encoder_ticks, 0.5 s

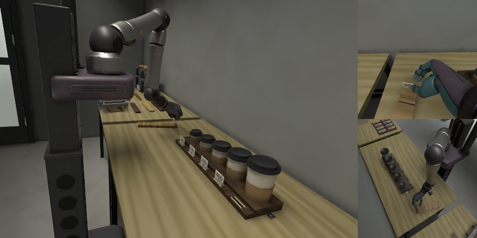R joints -39 69 2 115 25 -58 47, 455 274 75, 27 52 -81, 93 -37 8, 15, tips 15 32 124, 24 62 125, 6 62 125, -10 41 66, -21 39 60. Torso joints 876. Base. Camera -17 -851 448, 39 87 -30, 92 -39 7
1607,2837,2068,3358,2334,1388,2583,15,15,32,124,24,62,125,6,62,125,-10,41,66,-21,39,60,876,0,0,2048

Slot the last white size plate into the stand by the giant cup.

1611,2854,2066,3347,2321,1384,2587,7,16,40,122,23,60,124,6,58,123,-10,41,65,-21,40,59,876,0,0,2048
